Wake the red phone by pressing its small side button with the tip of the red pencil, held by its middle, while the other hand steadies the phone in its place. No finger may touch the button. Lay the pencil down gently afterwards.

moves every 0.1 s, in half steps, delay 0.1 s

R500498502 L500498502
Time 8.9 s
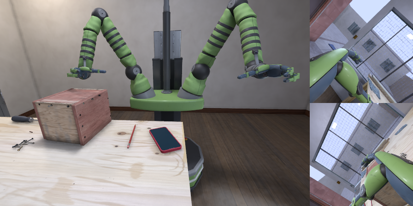C520 R424524430585498447447492416118t515472641i523610644m506610644e413451524 L591526383423512437439512578118t515527641i523390644m506390644e613450493

Lt508495502i500496499m500499500
Lt539471504i501482494m500490500
Lt569432490i502470487m499465495
Lt564398465i503456473m498457490
Lt519386445m498453478
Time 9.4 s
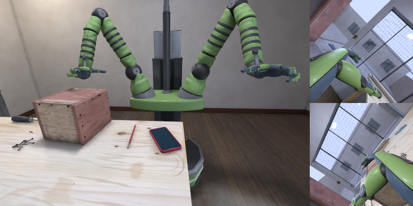C520 R424524430585498447447492416118t515472641i523610644m506610644e413451524 L591526383423512437438512578103t572484640i525366635m506366642e613450493

Lt480414453i502482484m499472482
Lt477459477i501495494m500488490
Lt485488496i501501500m500501500
Lt495506510i501510510m500533520
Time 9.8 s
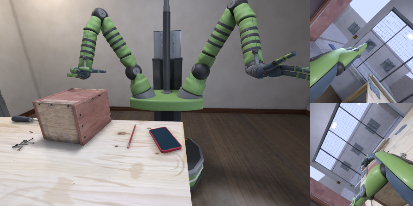C520 R424524430585498447447492416118t515472641i523610644m506610644e413451524 L591526383423512437438512578033t571383587i527340614m504331623e613450493

Lt487513516i502527522m500605517
Lt476519518i502532523m501634464
Lt468518511i502524515m501599428
Lt477512504
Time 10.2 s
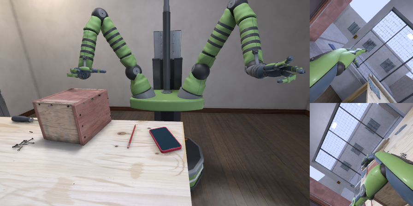C520 R424524430585498447447492416118t515472641i523610644m506610644e413451524 L591526383423512437439512578000t552394606i529369637m505458620e613450493

Lt490512502
Lt497512499m500500491
Rt500501500 Lt498512495i501507504m500498493
R504496500500500506500t500506502i500494500m500494500 L492498506500502496500t498510498
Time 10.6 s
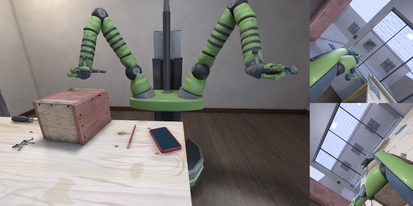C520 R424524430585498447447492416118t515472641i523610644m506610644e413451524 L591526383423512437438512578000t537401610i530375640m505472572e613450493

R510490494500498516500t500511502i500488500m500488500 L478498510498506490500t498505499i500506503
R516482488500498530500t500511504i500488500m500488500 L460496516498512484500
R522478482500498540500t500512501i500488500m500488500 L446496522498516478500i500501500
R526476480502498546500t500510500i500488500m500488500 L434496527500518474500
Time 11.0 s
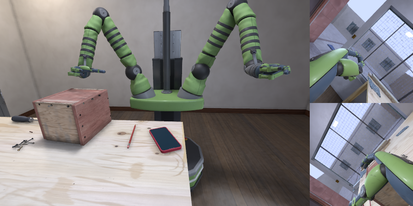C520 R426523429585507448449487415100t515483644i523598644m506599644e417448527 L587526384422516440442515580000t535408608i530381644m505470568e613449495

R528478478502496548500t500506498i500488500m500488500 L428498529500520470500
R530478478502496550500t500505499i500488500m500488500 L426500529500520468500
R532480476502496550500t500506501i500488500m500488500 L426500529500522468500
R534482476502498550500i500488500m500488500 L424502529500522468500
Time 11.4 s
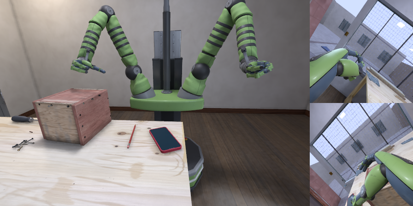C520 R430521425581530450456475414079t515489646i523583644m506583644e425445532 L576527389419529449454524586000t535409608i530381644m505470568e612448500

R534486474502498550500t500508499i500488500m500488500 L424502529498522470500
R534488474500496550500t500506500i500488500m500488500 L424504527498520470500
R536490472500496550500t500509501i500495500m500490500 L426506527498520470500
R538492472500496550500t500512502i500495500m500495500 L426508527500520468500
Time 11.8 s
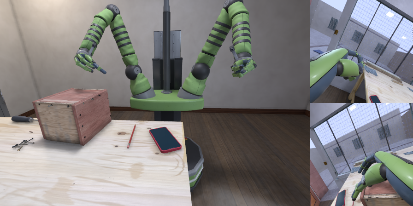C520 R435521421571552452466465413053t515500645i523568644m506568644e432443537 L563528394420543458469532590000t535409608i530381644m505470568e611447504

R538496472502498550500t500512501i500496500m500497500 L426510529500522468500
R540498472502498550500t500512501 L426510529500522468500
R540500472502498550500t500502500i500497499m500498499 L426510527500522468500
R542502472502496550500t500510501i499492497m500496498 L426512527500522468500
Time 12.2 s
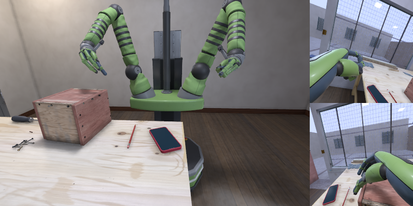C520 R440521416554570454478459412034t515514646i523563644m506564644e435443540 L552531398425557467486536592000t535409608i530381644m505470568e611446506

R542506472502496550500t500504500i500501500m501500500 L428514527500520470500
R542508472500496550500t500509501i500497500m500499500 L428514527500520470500
R542510472500496550500t500500499i501505501m500502501 L428516527498520470500
R540510472500498550500i500502501e514496482 L430516525498522470500
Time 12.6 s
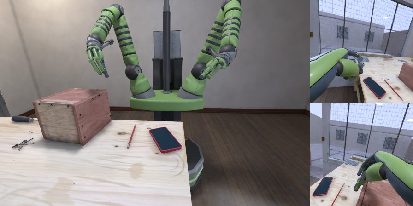C520 R446523411533583456493456411025t515521647i523560643m506562643e436442539 L540534403432569475503537593000t535409608i530381644m505470568e609446506

R540512474502498548500 L432518525498522470500
R538516474502494544500 L436518523500520470500
R538520474504484540500 L436520523500520470500
R536522474504476534500 L438520523500518472500
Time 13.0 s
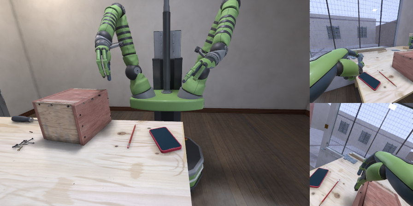C520 R451526406511590458506457410028t515520647i523563644m506563643e439441534 L530538407442580482520536591000t535409608i530381644m505470568e607445503

R530518478504474524500 L446518520500516476500
R524514482504474516500e442514463 L454516518500514478500
R520512484504474512500 L462514516500512482500
R516512488504478508500 L468512512498510484500
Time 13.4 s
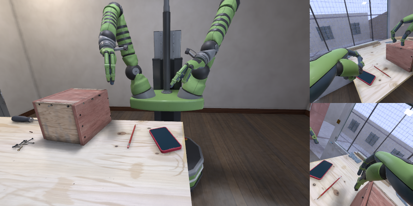C520 R455529403505592462525462411028t515521647i523563644m506563643e431443528 L522541410453587486533532589000t535409608i530381644m505470568e604445499

R512510490504482506500 L476510510500508488500
R510508494504486506500e470512480 L482506508498506492500e490500490
R508504494502488504500 L486504506500506492500
R508506496502490506500 L486506506
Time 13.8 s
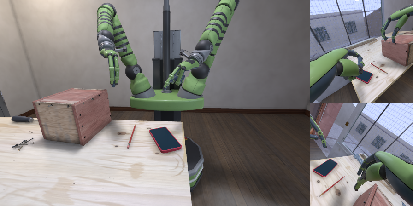C520 R457532401505593464535465413028t515521647i523563644m506563643e425445524 L518543411458590488539530587000t535409608i530381644m505470568e602444497

R508500494502488506500 L486502506500504492500
R508502494504488506500 L486504506500504492500
R506504494504490504500 L486506508500506492500
R510508494504486506500 L482508510500508490500
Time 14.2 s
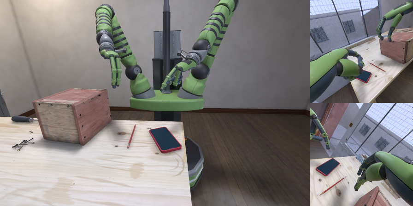C520 R458532399505593465541466415028t515521647i523563644m506563643e423446522 L516544412462592489543528586000t535409608i530381644m505470568e600445496

R516514488506478512500 L470514512500510484500
R522524480508466516500 L456522516498516478500
R526532476510460520500 L446528520498518472500
R528536476510456520500 L444530520498520470500
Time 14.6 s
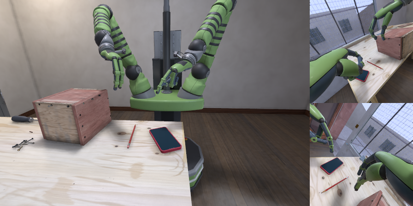C520 R461535397504595468554471421028t515521647i523563644m506563643e420448514 L511547414470595491551524583000t535409608i530381644m505470568e594444494

R528536476510456520500 L444530522500520468500
R528536476510456520500 L446532520498520468500
R526538476510456520500 L446536520496514472500
R528538478510454520500 L448540522492506478500
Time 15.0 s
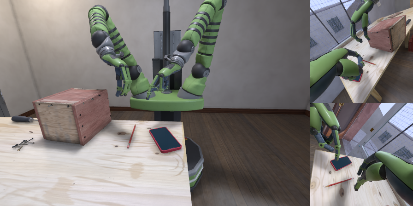C520 R465541393500597475574483435028t515521647i523563644m506563643e418452502 L503553417486599493563514576000t535409608i530381644m505470568e577442493

R526538480510454520500e487538422 L454540522488492488500
R526540482510456518500e489540422 L460538522484480498500e372504553
R524542482510456518500 L464538520480472504500e373510563
R522542482510456518500 L468538520480470506500e371518565
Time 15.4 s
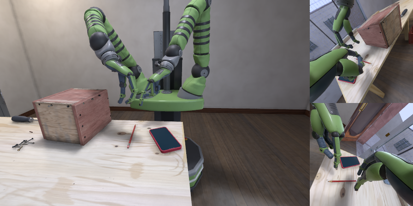C520 R469548390495598480589495456028t515521647i523563644m506563643e416458490 L496560420492599487560515578000t535409608i530381644m505470568e557442501

R522544484508454520500 L472538518478468506500e369528569
R520544486508456520500 L474538516480470506500e371536569
R520544488508458520500 L478536516480472506500e383542563
R516544488508462516500 L480536512484478504500e396542551
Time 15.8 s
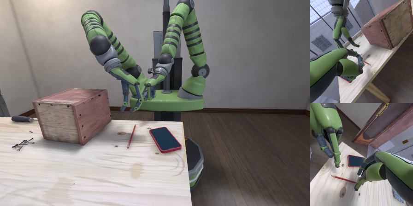C520 R472555387489598483598507480028t515521647i523563644m506563643e417465478 L491566422492596475546526585000t535409608i530381644m505470568e537447511

R516548488506474512500 L482536512e420538531
R514548490 L484534510e444530510
R512534496 L490524506498498500500
R506518498500498502500 L496512504
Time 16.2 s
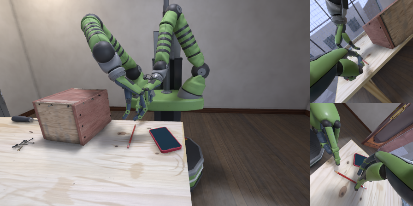C520 R474563385486598485599514494028t515521647i523563644m506563643e419470470 L488572423493595469539531587000t535409608i530381644m505470568e526452515

hold
R502500502
R502498502
hold
hold
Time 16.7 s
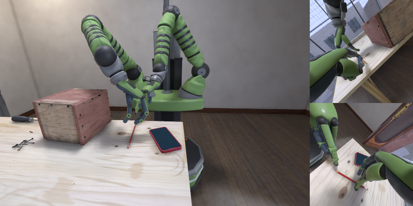C520 R474565385485598485599514495028t515521647i523563644m506563643e419470470 L487573424493595469538532587000t535409608i530381644m505470568e526453515

hold
R504496502 L502496502
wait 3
R500512500500498490500t499501500i500498500m500499500 L498514494
R496526498500496482500i500499499m500500501 L492528488500498502500
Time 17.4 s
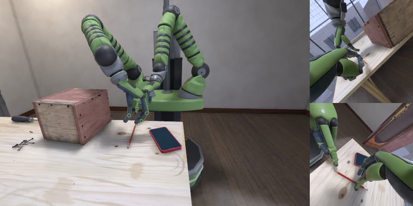C520 R474565385486598484599513495027t515521647i523563644m506563643e419470470 L487573424493595469538532587000t535409608i530381644m505470568e526453515

R494542496500496474500t500507501i500496499m500498500 L490540484
R492544496500496472500t500502500i500498500m500498500 L490542486
R496544498500496478500t500503500i500498500 L496538492
R498540500498498486500t500508500i499495499m500497499 L500530496
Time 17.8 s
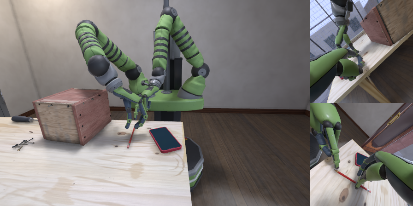C520 R474572384500599484600499497021t515524647i523560644m506561644e410478467 L486580421493595469537532587000t535409608i530381644m505470568e520456510

R502532502t500498500i500499500m500498500 L500524500
R502522502 L502520502
L502516502
L502512502
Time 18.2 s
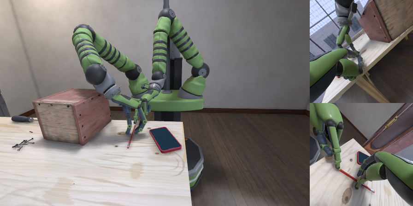C520 R474576384503599484600496497021t515523647i523558643m506559644e408481466 L485584421493595469537532587000t535409608i530381643m505470568e518458507

Ri500501500 L502508502
L502506502
hold
hold
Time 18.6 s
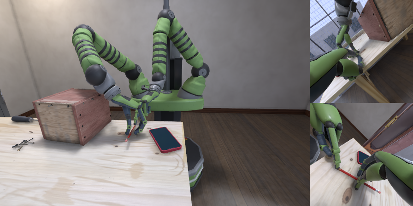C520 R474577384503599484600496497022t515522647i523559644m506559644e408481466 L485585421492595468537532587000t535409608i530380643m505470568e517459506

Li500502501
hold
hold
Li499503501
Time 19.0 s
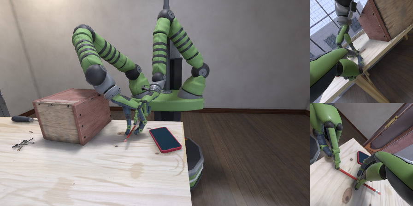C520 R474577384503599484600496497022t515522647i523559644m506559644e408481466 L485585421492594468537532587000t535409608i530380643m505470568e517459506

Rt500501500i500499500m500498500
R498498502t500504499i500496500m500495500
R496500502 Li499503501
R494500502t500504500i500496500m500495500
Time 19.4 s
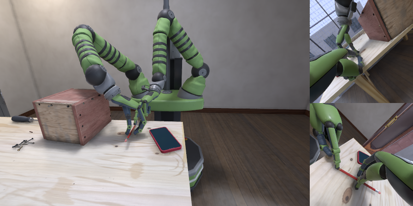C520 R474577384503599484600496497015t515526646i523556644m506555644e408481466 L485585421492594468537533587000t535409608i530380643m505470568e517459506

Rt500505500i500496500m500495500 Li499504502
Rt500505499i500496500m500495500
Rt500504499i500496500m500495500
Rt500499500i500495500m500500499
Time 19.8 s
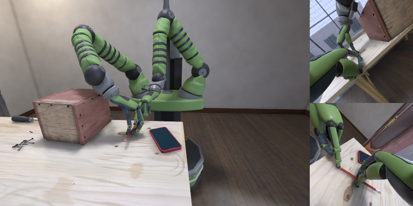C520 R473577384503599484600496497006t515531646i523552644m506551644e408481466 L485585421492594468537533587000t535409608i530380644m505470568e517459506

Rt500502500i500498499m500498499
Rt500507500i499497498m500497498
Rt501513499i499496497m500496498
L502498500i499504501
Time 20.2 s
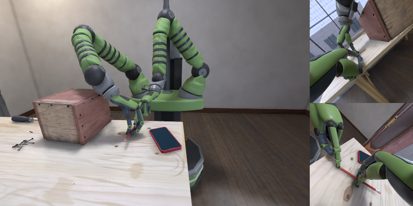C520 R473577384503599484600496497005t515531646i523551643m506550644e408481466 L485585421492594468537533587000t535409608i530380644m505470568e517459506

Ri499494497m499496498 L504492500
Ri499494498m499495498 L510478494
L520460484
R502490498500504498500 L538450466i500500499
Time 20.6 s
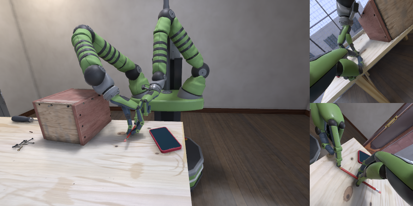C520 R473577384503599484600496497004t515532646i523552643m506551644e408481466 L486582420492595468537532587000t535409608i529384645m505470568e519457506

R502482494498512498500 L554448448500498500500i501498499
R500476488496522496500 L569460431500496500500i501497499
R498476484496534494500 L577470423
R496480476494542492500 L581482419500496500500
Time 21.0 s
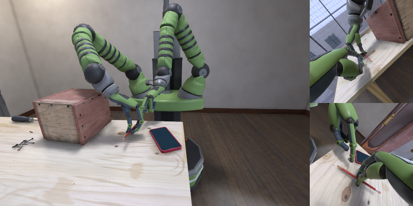C520 R473574382503598482599494488004t515532646i523552644m506551644e408479468 L496575410493595469536532588000t535409608i530381643m505470568e529452499

R496482470494546492500 L583490417
R498484466494548492500 L581498417
R498486462492548492500 L581506419500498500500
R496488458492550492500 L573516427
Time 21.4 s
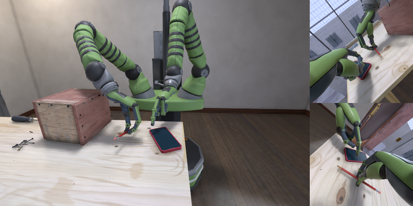C520 R472572377503598478592489462004t515532646i523552644m506551644e409475471 L509575396494595469535532588000t535409608i530381643m505470568e540451486

R496490456492550492500 L563522437500496502500
R498492454494550492500 L548526454
R500494454492548492500 L534528470
R502496456492548492500 L518528486
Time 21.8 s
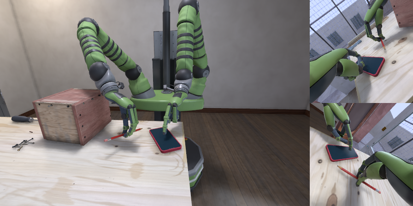C520 R471571369500597474577483439004t515532646i523552644m506551644e415472470 L517579388493595469533532589000t535409608i530381643m505470568e544454476

R502498458492548492500 L508526496
R504500462492550492500 L502520502
R506502466492550492500 L502516502
R510504472492548492500 L502512504
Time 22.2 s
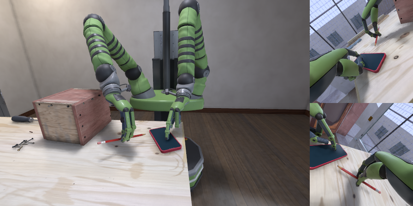C520 R471571362498596471557477421004t515532646i523552644m506551644e425468468 L518582387493595469533532589000t535409608i530381643m505470568e543456472

R512506476494544494500 L502512504
R516510484494536496500
R518512490496526498500 L502508502
R516510496 L502506502502500498500i500503502
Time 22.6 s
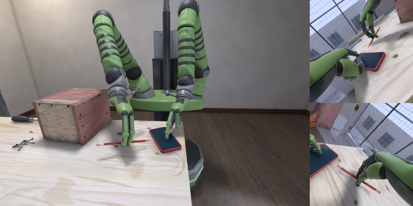C520 R473572358495595469538473411004t515532646i523552644m506551644e437466466 L518583387492594467533533588000t535409608i530378642m505470568e543456471

Li500504502
Li499505502
hold
Li499506502
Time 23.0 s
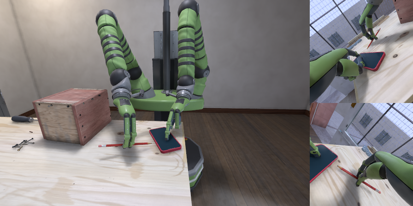C520 R474573358494595469535473411004t515532646i523552644m506551644e440466465 L518583387492594467533534588000t535409608i529379643m505470568e542457471

Li500507503
R504500504
R510506508 Li500507503
R516512510 Li500507503
R520516512
R518514512
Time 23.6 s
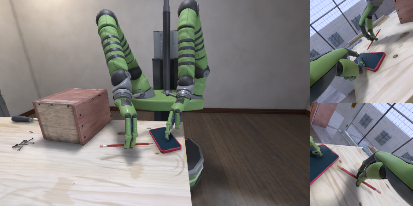C520 R476575359494595469535473411004t515532646i523552644m506551644e440466464 L518583387492594467533534588000t535409608i530379643m505470568e543457471

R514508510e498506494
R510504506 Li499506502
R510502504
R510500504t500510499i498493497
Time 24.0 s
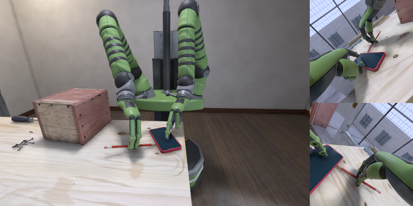C520 R478576360494595469535473411004t515532646i523551644m506551644e440467464 L518583387492594467533534588000t535409608i530379643m505470568e543457471

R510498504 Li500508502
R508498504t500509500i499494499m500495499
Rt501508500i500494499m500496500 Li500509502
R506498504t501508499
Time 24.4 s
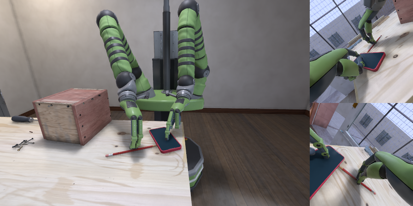C520 R479577360494595469536473411000t515538646i522548643m506547643e441467464 L518583387492594467533534588000t535409608i530380643m505470568e542457471

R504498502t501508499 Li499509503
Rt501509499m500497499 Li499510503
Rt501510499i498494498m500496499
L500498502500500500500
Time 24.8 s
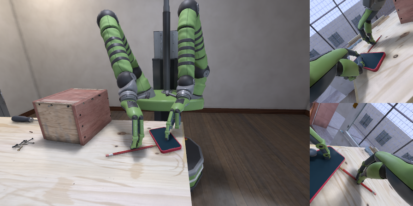C520 R480577360494595469536473411000t515538646i523547643m506546643e441466464 L518583387492594467533534588000t535409608i530380643m505470568e542457471

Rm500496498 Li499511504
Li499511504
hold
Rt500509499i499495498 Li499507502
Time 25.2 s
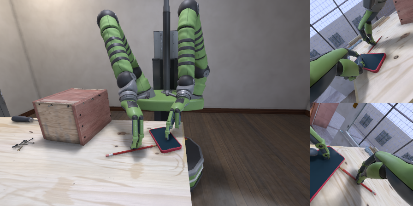C520 R480577360494595469536473411000t515538646i523547643m506545643e441466464 L518583386492594466533535588000t535409608i529384644m505470568e543456471

Rt500505499i500497499m500498499 Li499505502
Rt500501499i501500500m500499500
R500498500502500500500t500498500i501502500m500503500 L502502502i500504502
R498496500506500498500t500491501i501509501m500509501 L502498502i500504501
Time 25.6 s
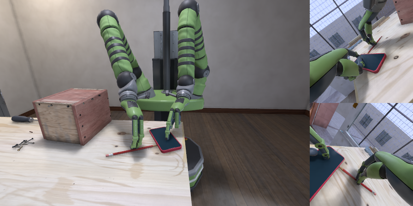C520 R480576360494595469535473411000t515537645i523547644m506545644e442466464 L518583386492594466533535588000t535409608i529384645m505470568e543456471

R496496496514502498500t499485501i502512501m500513501 L502496502i500503501
R494496492522504496500t499486500i500512500m500513500 L502492500
R494496488530504494500t500492500 L500484500i500501500
R492496486532504492500i499502500 L498470498504502498500
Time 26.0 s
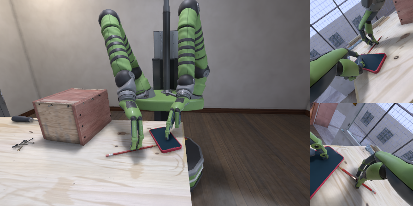C520 R479577360495597477534480408021t514524646i525560644m506559644e448465463 L518582386492594466533534588000t535409608i529385645m505470568e543456472

R492494486532504492500i499500500 L490456492506504496500i500499499
R492496488530504494500i499499500 L484446486510508494500i500496499
R494500490524504496500 L476446480512510492500
R494506494516504498500t500499500 L472448476514510492500i500497499
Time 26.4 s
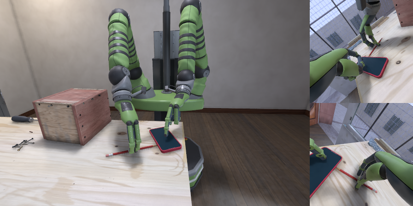C520 R478577359499600495532495405024t515522647i523561644m506561644e461467461 L517576385493595470536530588000t535409608i529383644m505470568e548452476

R496510498 L470456476512510494500
R498508500 L470464478510508496500
R500506502 L480476486
hold
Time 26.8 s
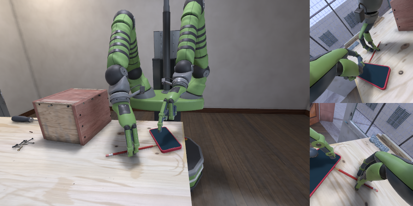C520 R477578358500600500530500405024t515522647i523560644m506561644e463468460 L512569381495597477542523588000t535409608i529381643m505470568e551451476

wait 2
Rt501500500
R500502502
Rt500505500i500495500m500496500
R500500502t500505500m500495500
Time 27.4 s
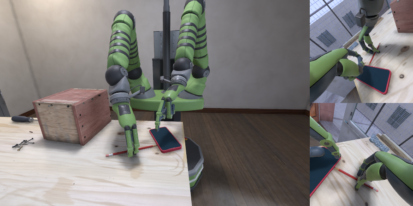C520 R477578358500600500530500405024t515521647i523560644m506561644e463468460 L511568381495597477542522588000t535409608i529381643m505470568e551451476

R500498502t500505500i500495500m500495500 L500498502500500498500
R500498502500500500500t500505500i500495500m500495500
Rt500505500i500495500m500495500
Rt500505500i500495500m500495500
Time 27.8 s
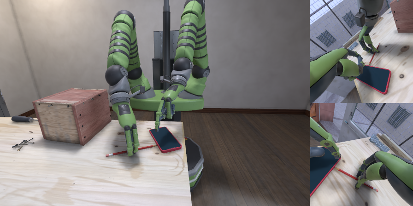C520 R477578358500600500530500405013t514526646i523553644m506554644e463468460 L511568381496597478542522588000t535409608i529381643m505470568e550451477

Rt500505500i500494500m500495500
Rt501505500i500495500m500495500
R500500500i500495500m500495500
Rt501500500i500499500m500496500
